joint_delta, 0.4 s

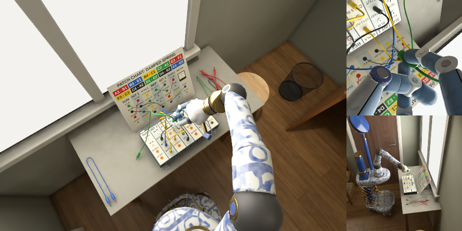R joints 62 24 21 94 33 75 -97, 472 -196 256, 34 55 -76, 60 49 63, 17, tips 0 28 102, 9 4 146, -10 6 146. Torso joints 459. Base. Camera 264 -21 995, 30 -22 -93, -58 -81 1

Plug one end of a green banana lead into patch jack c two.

R566623525585586368215503t500500500i479498489m522496488 B500500500
